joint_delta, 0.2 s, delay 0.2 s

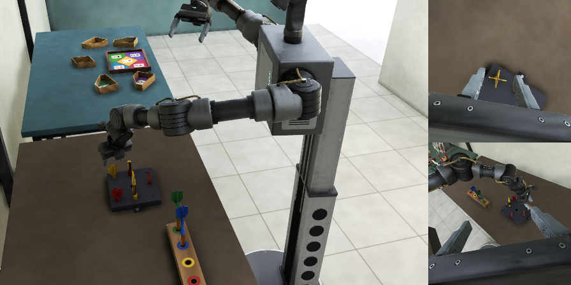R joints 114 52 -57 138 -66 17 -41, 404 -132 534, 38 69 -61, 87 -49 -1, 110. L joints 84 5 -109 55 -41 9 -93, 695 8 103, 25 -42 -87, -86 -52 0, 53. Torso joints 920. Base. Camera 452 1421 1077, -8 -84 -54, -100 9 2

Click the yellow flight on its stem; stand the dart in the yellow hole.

L468486486458525508480500 B500500500
